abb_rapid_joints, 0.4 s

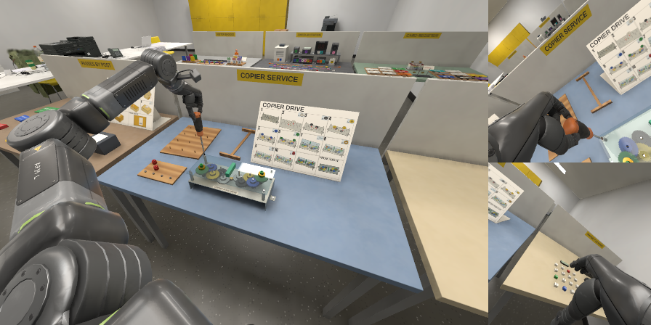R joints -31 63 46 131 58 -53 22, 405 -411 223, 42 2 -91, 91 5 42, 96, tips 15 -12 123, 21 106 124, 4 106 125, -13 107 122, -28 104 102. L joints 118 79 -100 76 82 -70 13, 487 597 289, 0 0 -100, -96 -29 0, 12, tips 15 -26 124, 16 -61 125, 7 -45 62, -11 -43 56, -22 -42 51. Torso joints 290. Base. Head 37 38. Camera 80 53 591, 60 47 -64, 60 -80 -2
T_ROB_R: MoveAbsJ [-30.8,63.3,45.9,131.3,57.7,-52.8,22.3], vmax, fine, tool0;
T_ROB_R: g_MoveTo 96.0;
T_ROB_R: Set_thumb [15.0,-12.1,123.1];
T_ROB_R: Set_index [21.1,105.7,124.2];
T_ROB_R: Set_middle [4.0,106.3,125.3];
T_ROB_R: Set_ring [-12.5,106.7,121.6];
T_ROB_R: Set_little [-28.2,104.4,102.2];
T_ROB_L: MoveAbsJ [118.0,79.4,-99.8,75.9,82.4,-70.2,13.4], vmax, fine, tool0;
T_ROB_L: g_MoveTo 11.8;
T_ROB_L: Set_thumb [15.1,-26.1,124.1];
T_ROB_L: Set_index [15.6,-61.0,124.9];
T_ROB_L: Set_middle [6.8,-44.9,62.3];
T_ROB_L: Set_ring [-10.6,-43.0,55.7];
T_ROB_L: Set_little [-22.4,-42.2,50.8];
Set_torso [290.1];
Set_base [0.0,0.0,0.0];
Set_head [37.0,37.9];

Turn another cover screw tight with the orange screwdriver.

T_ROB_R: Set_thumb [14.9,-12.0,123.1];
T_ROB_R: Set_ring [-12.6,106.7,121.6];
T_ROB_L: MoveAbsJ [117.8,77.8,-100.0,80.2,69.8,-76.6,39.2], vmax, fine, tool0;
T_ROB_L: g_MoveTo 0.0;
T_ROB_L: Set_thumb [16.2,-35.9,122.3];
T_ROB_L: Set_index [17.1,-51.4,121.9];
T_ROB_L: Set_middle [6.8,-45.0,62.3];
T_ROB_L: Set_ring [-10.8,-43.1,55.4];
T_ROB_L: Set_little [-22.0,-42.2,50.9];
Set_base [0.1,0.0,0.0];
